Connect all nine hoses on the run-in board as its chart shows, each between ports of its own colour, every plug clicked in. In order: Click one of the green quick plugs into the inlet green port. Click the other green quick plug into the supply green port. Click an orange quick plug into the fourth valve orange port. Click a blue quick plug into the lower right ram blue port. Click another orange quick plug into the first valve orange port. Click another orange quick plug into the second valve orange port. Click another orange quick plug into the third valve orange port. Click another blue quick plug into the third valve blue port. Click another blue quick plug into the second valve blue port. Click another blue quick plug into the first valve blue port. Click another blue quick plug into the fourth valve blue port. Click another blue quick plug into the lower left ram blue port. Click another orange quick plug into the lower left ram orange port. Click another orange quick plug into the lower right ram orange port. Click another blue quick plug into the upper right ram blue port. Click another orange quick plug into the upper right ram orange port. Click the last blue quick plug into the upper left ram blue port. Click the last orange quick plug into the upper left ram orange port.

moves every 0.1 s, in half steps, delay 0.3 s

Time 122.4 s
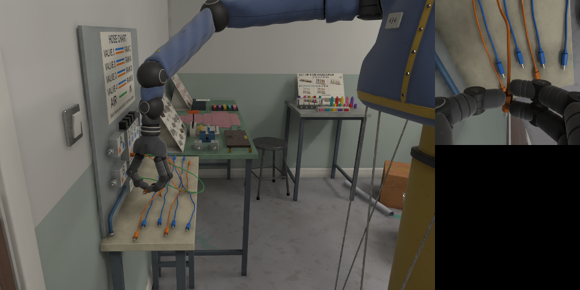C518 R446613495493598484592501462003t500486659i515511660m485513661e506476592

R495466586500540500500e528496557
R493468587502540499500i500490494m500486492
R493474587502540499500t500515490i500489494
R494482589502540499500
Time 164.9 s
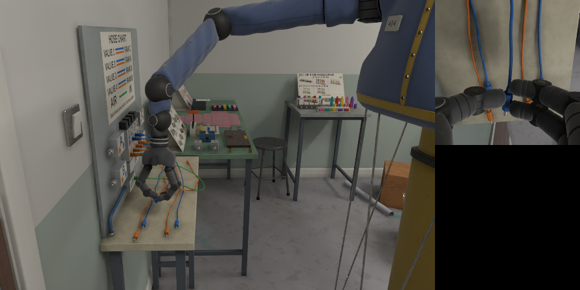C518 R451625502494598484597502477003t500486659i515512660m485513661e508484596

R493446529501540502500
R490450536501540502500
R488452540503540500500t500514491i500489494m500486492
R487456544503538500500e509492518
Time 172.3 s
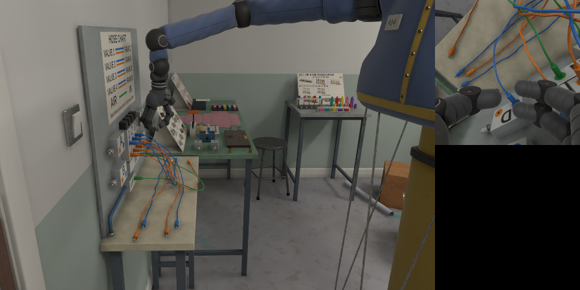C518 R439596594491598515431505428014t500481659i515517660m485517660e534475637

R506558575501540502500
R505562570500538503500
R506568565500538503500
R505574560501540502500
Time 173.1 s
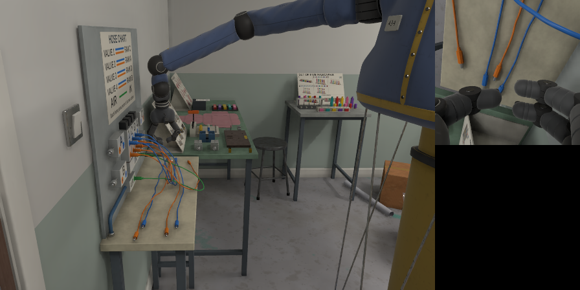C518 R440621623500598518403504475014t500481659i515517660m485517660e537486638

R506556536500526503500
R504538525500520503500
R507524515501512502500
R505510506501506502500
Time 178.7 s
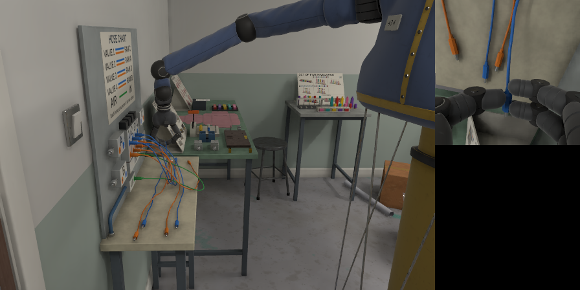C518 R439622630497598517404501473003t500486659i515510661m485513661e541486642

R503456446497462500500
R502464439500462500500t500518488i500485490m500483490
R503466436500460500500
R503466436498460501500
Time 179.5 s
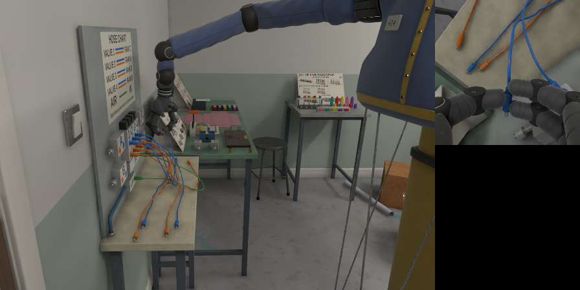C518 R439603609486598511434500425003t500486659i515510661m485513661e543477646

R501466438497460500500
R504466435497460500500
R506470437497460500500
R504476441497462500500
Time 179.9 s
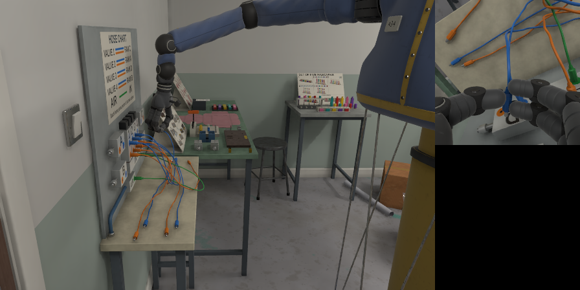C518 R438597597484598507455499411003t500486659i515510661m485513661e542474645

R500488446500462500500
R493500457500468500500
R488510469497474500500e468512469
R482512481497482500500e471508470
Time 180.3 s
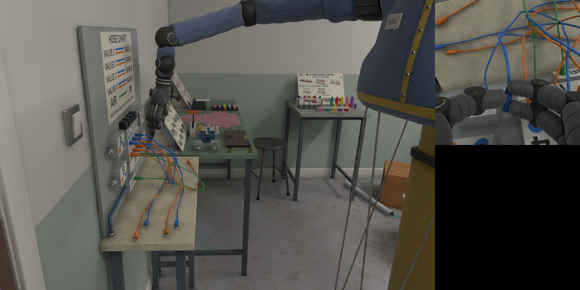C518 R439591584483598500483497402003t500486659i515510661m485513661e541472644

R480508491e471514470
R485502494500498500500
R492502496
R497498497
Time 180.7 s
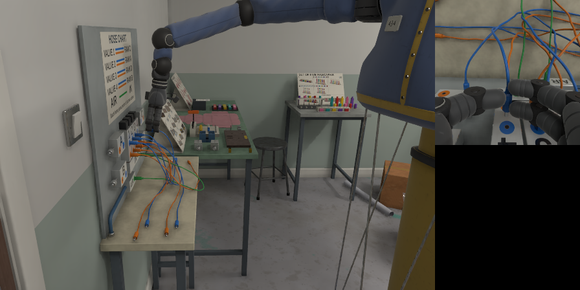C518 R435592578483598496503497400003t500486659i515510661m485513661e537471640

hold
hold
hold
hold
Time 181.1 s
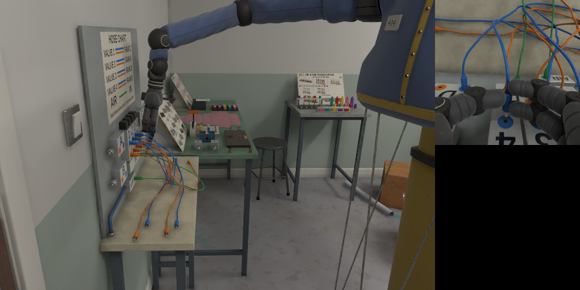C518 R432593577483598496504497400003t500486659i515510661m485513661e535472638

R502500496
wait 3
R500498497
R496498498
R493498498
R493498498
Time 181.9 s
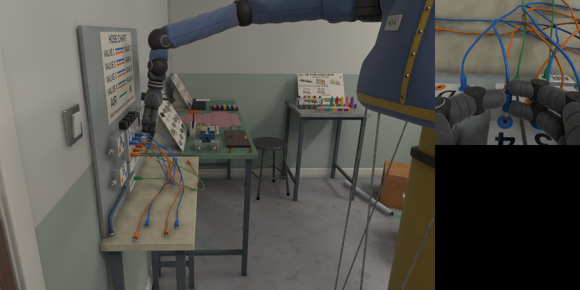C518 R432593577483598496504497400003t500486659i515510661m485513661e535472638

R492498496
R492498496
R493498498
R493498498
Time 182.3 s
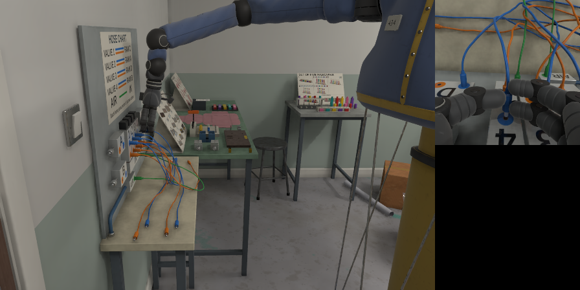C518 R430593577483598496504497400003t500486659i515510661m485513661e534472637

hold
hold
hold
hold
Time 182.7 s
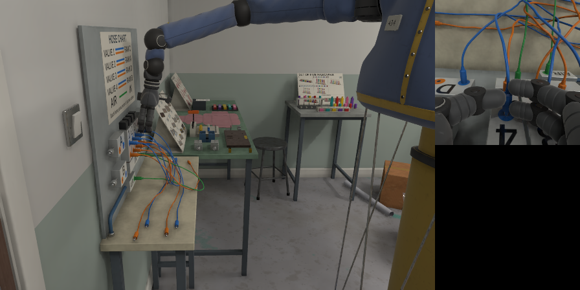C518 R428593577483599496504497400002t500486659i515510661m485513661e533472636

R495498497
R489496496
R488496494
R486496496
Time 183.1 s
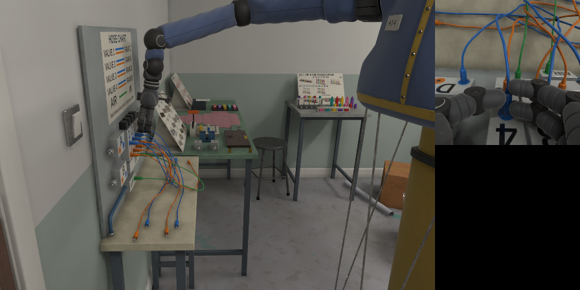C518 R428593577483599496504497400002t500487659i515510661m485513661e533472635

R483496495500500500500
R483496495
hold
hold
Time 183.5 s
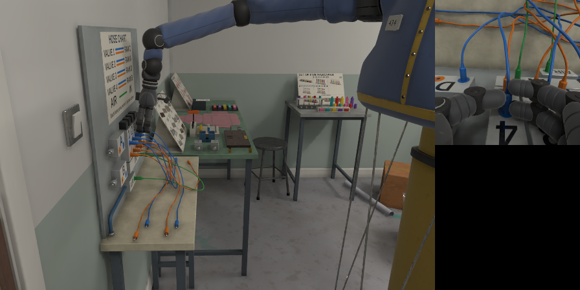C518 R427593577483599496504497400002t500487659i515510661m485513661e532472634

R497494497
R506496498
R507496497t500513492i500490493m500487493
Rt500503497i500499497m500497497
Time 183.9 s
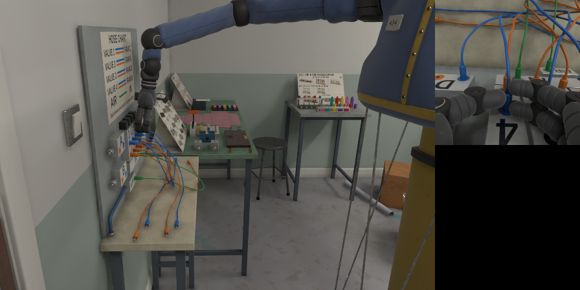C518 R426593577484599496504497400002t500487659i515510661m485513661e531472633

Rt500496500i500506499m500503499
Rt500495500i500508499m500504499
Rt500494500i500508500m500505499
Rt500497500i500504500m500503500
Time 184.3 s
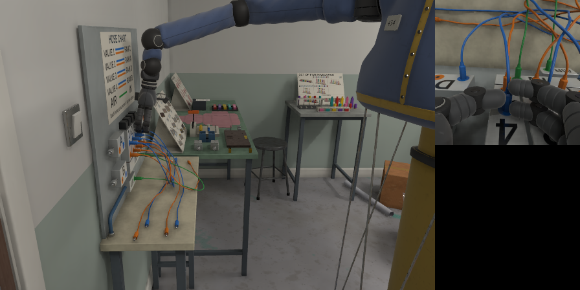C518 R426593577483599496504497400003t500486659i515510661m485513661e532472634

Ri500501500m500501500
R504498499t500501500i500499500
R507488499
R510478497
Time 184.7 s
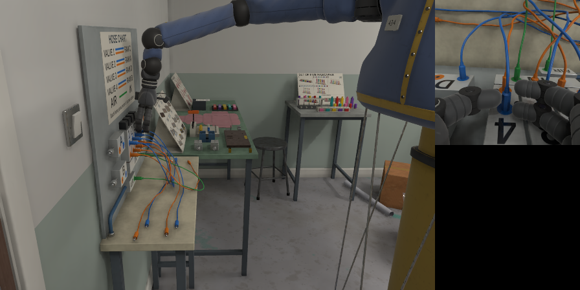C518 R426592577483599496504497400014t500481659i515518660m485517660e532472634

R517478489500496500500
R522486480500490500500
R527490460502480499500
R532490441502472499500e477500475
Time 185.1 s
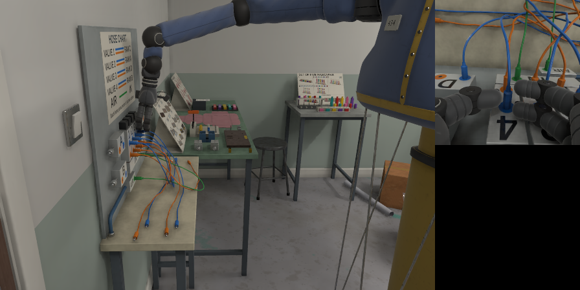C518 R427590577483599496504497400013t500482659i515517660m485517660e533471635

R532494421500466500500e471502470
R529496408500462500500e464506462
R526500402500460500500e459512456
R521498401500460500500e457508450
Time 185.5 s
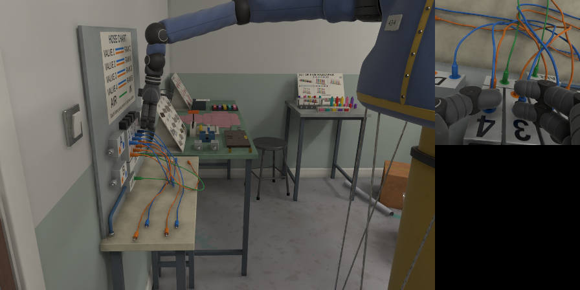C518 R432588570484599495517497402013t500482659i515517660m485517660e533470635

R518500398500460500500e453510445
R517502399500460500500e454512442
R517506402500460500500e455512441
R515510406500460500500
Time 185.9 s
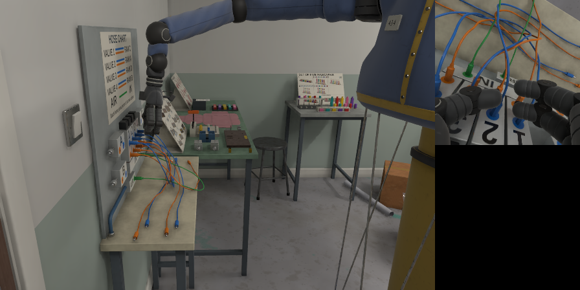C518 R437587548486599490547498412013t500482659i515517660m485517660e525468626

R515530416500460500500
R515550426500462500500
R515570439500462500500
R515580445498460501500
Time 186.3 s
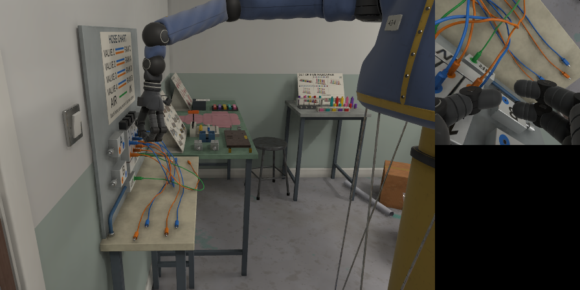C518 R439589530489599488568499427013t500482659i515517660m485517660e519468618

R514584450498460501500e475548446
R511584450498460501500
R510586448500460503500
R507588448500460503500
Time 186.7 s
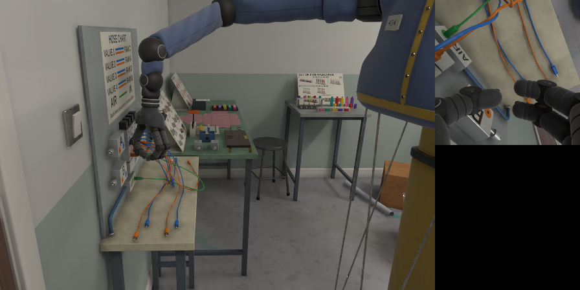C518 R442602516493599485586499450013t500482659i515517660m485517660e513474607

R506586449500462503500
R503584449498462501500e475554418
R502578452498464501500
R502566458500468503500
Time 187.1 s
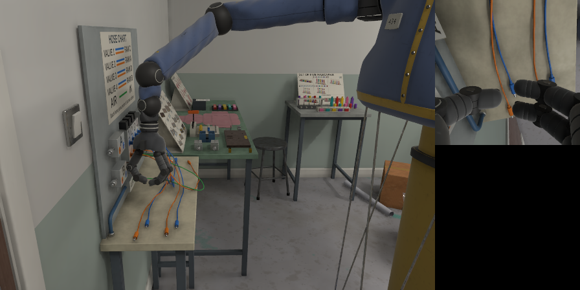C518 R443623505498599484598499481013t500482659i515517660m485517660e506484591

R503548469500476503500
R505532481500486503500
R504514492498494501500
hold
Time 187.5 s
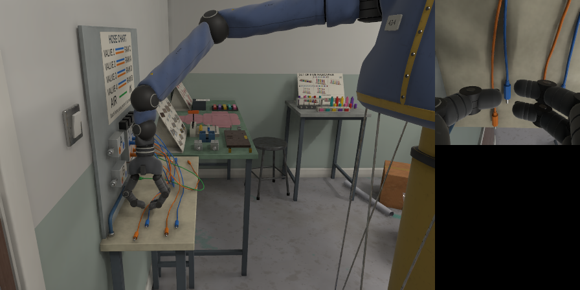C518 R443639495502599483600499506013t500482659i515517660m485517660e503491578

hold
hold
hold
hold
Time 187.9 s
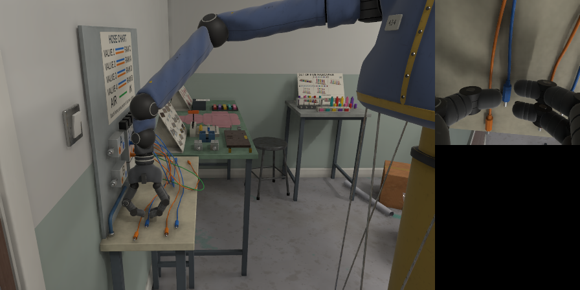C518 R443641494502598482599500510013t500482659i515517660m485517660e503492577

R502500499
hold
R503500500
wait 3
R503506495501502502500
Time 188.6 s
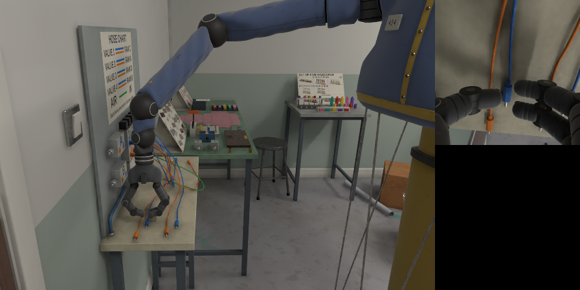C518 R443642494502598482599500510013t500482659i515517660m485517660e503492577

R503512495501504502500
R503516495500504500500
R502516496
R503516497500502500500
R506514498
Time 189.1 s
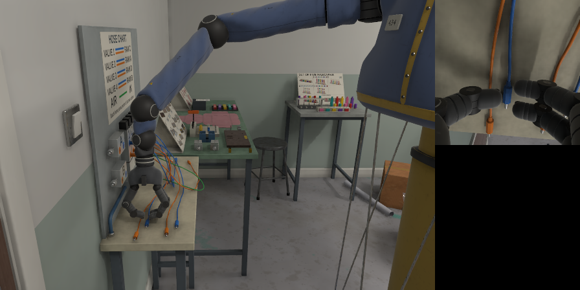C518 R443643493501599483600500508013t500482659i515517660m485517660e503493577

R506514498
R503514497
R502510499
hold
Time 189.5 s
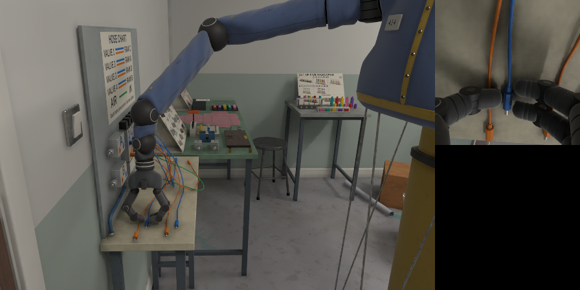C518 R443647493501598482600500507013t500482659i515517660m485517660e503496575

R504506499i500501502
Rt500503500i500498502m500496500
Rt500504500i500497502m500495500
Rt500504500m500495500
Rt500504501i500497502m500495500
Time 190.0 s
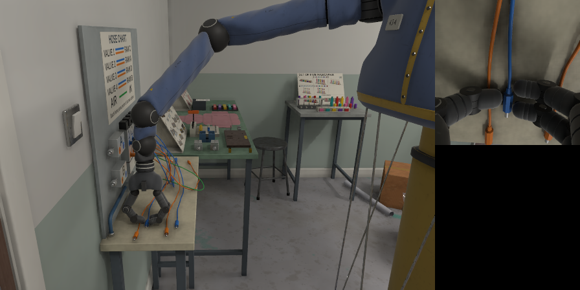C518 R443648493501598483600500507012t500482658i515516658m485517660e503497575

Rt500499501i500497502m500500499
Rt500498500i500500502
R504506499t500503498i500499500m500496498
R502494499
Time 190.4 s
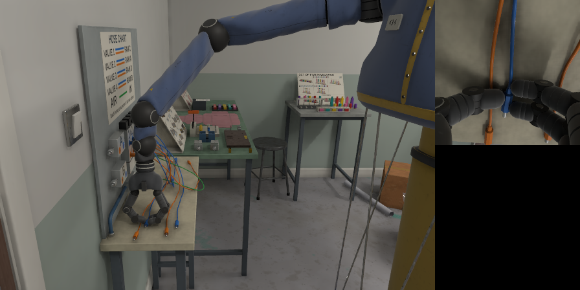C518 R443647493501598483600500507005t500485659i515513659m485513661e503497575

R502482499
R503472497
R506470498t500504498i500498499m500496498
R504468499m500495498
